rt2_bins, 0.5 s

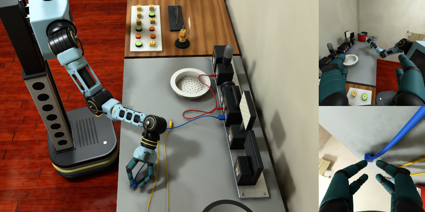R 221 -768 896, -51 -61 -61, 86 -42 -29, 18, tips 18 -17 131, 19 17 131, -19 17 131, -19 -17 131. L 431 64 1239, -18 -96 -22, -98 16 11, 112, tips 19 66 131, 19 -66 131, -19 -66 131, -19 66 131. Base. Camera 149 -1308 1981, 18 61 -77, 96 -29 0

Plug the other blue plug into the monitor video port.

0 120 132 124 110 93 130 213 128 128 128 128 128 128 128 128 128 128 128 128 128 128 128 128 128 128 0 128 128 128 128 128 128 128 128 128 128 128 128 128 128 128
